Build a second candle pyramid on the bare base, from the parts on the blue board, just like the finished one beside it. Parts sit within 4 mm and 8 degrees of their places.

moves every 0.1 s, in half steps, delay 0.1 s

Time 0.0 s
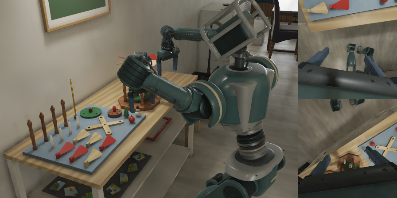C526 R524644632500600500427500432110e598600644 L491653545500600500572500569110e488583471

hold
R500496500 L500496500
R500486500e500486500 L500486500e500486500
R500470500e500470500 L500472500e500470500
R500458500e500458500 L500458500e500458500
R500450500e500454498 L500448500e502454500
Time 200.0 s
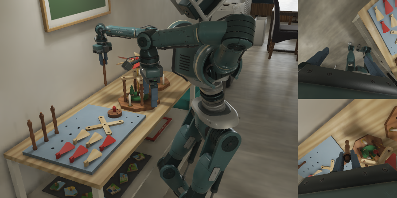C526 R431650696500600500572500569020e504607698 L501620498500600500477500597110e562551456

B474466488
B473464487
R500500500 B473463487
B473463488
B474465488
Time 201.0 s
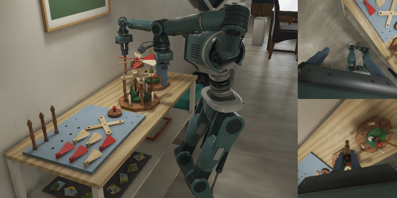C526 R460650746500600500578500563020e533607742 L513620543500600499485501599110e571551496

B492488496
B496494498
hold
hold
hold
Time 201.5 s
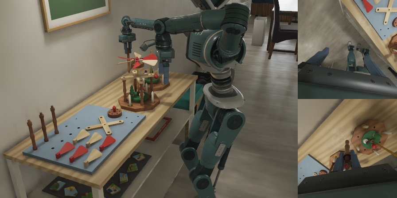C526 R464650752500600500578500562020e538607749 L515620548500600499486500599110e572551503

hold
R504500503
R521504520500492500500
R544508541500484500500
R567512564500478500500
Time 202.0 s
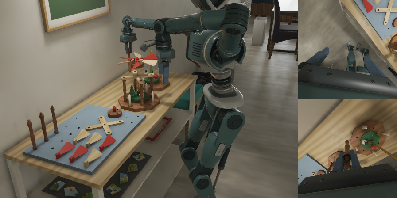C526 R467651754500600500576500565020e540607750 L515620548500600500486500599110e572551503

R583514580500472500500
R590514585500470500500
R589518583500470500500
R585528582500470500500
R578540577500472498500
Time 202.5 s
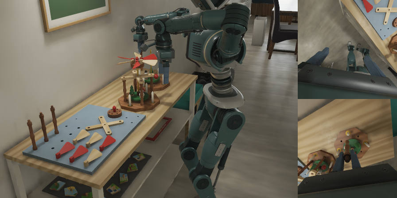C526 R488655775500600500557500582020e558591755 L515620548500600500486500599110e572551503

R562550559500480498500
R541552539500486500500
R521534520
hold
hold
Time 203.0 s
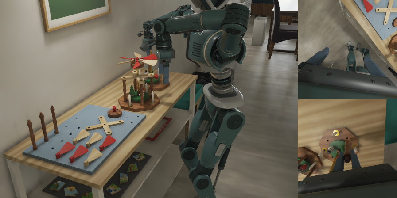C526 R500666787500600500545500589020e563586755 L515620548500600500486500599110e572551503

hold
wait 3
R498500498
hold
R500500498
R500500498
